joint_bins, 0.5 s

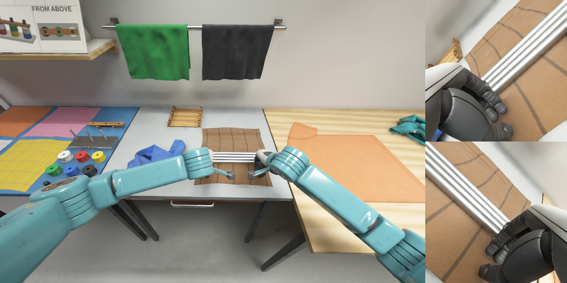R joints 40 32 -44 110 15 -81 49, 536 -172 775, 3 0 -100, 100 -1 3, 13, tips 15 33 124, 21 62 125, 4 61 125. L joints 65 16 -77 97 19 -84 74, 536 19 775, 2 0 -100, -100 1 -2, 13, tips 15 -33 124, 21 -61 126, 4 -61 125. Torso joints 233. Base. Head 0 45. Camera 180 0 1290, 71 0 -71, 0 -100 0

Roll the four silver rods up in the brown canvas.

119 133 128 143 124 122 133 46 128 127 128 128 128 128 128 128 128 123 131 126 144 123 118 134 45 128 129 128 128 128 128 128 128 128 128 128 128 128 128 128
